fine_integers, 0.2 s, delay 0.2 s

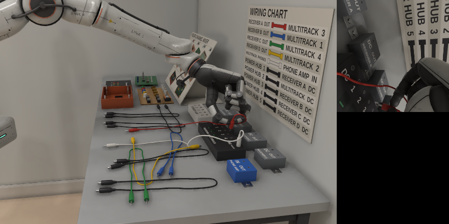R 843 288 75, 27 -66 -70, 93 36 2, 0, tips 24 53 155, 26 79 157, 9 64 88, -15 61 79, -32 59 72. Base. Camera 839 -590 422, -20 92 -34, 98 21 0
84338,28810,7538,13741,19952,-5517,0,2447,5298,15502,2588,7881,15718,914,6375,8827,-1476,6097,7939,-3159,5940,7229,0,0,0

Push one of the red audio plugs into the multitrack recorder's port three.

84526,28736,6184,13790,19991,-5442,33,2548,6045,15102,2738,7181,15368,914,6375,8927,-1423,6065,7968,-3096,5932,7228,0,1,1
